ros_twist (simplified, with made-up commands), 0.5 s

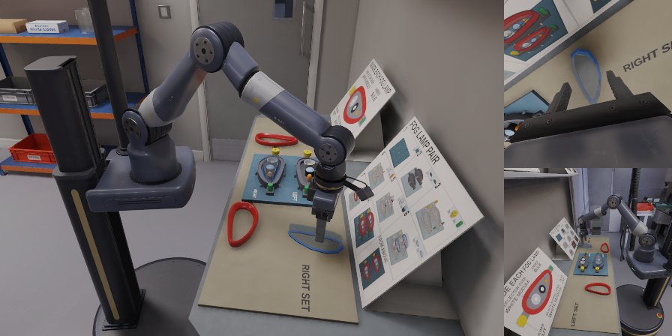R 521 -328 67, 0 1 -100, -44 -90 0, 70. Base. Camera 307 -953 625, 6 85 -52, 100 -7 -1

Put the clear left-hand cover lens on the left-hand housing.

twist: {linear: {x: 0.000, y: -0.004, z: -0.019}, angular: {x: 0.00, y: 0.00, z: 0.00}}
gripper: {position: 0.070}
cmd_vel: {linear: {x: 0.000, y: 0.000}, angular: {z: 0.000}}
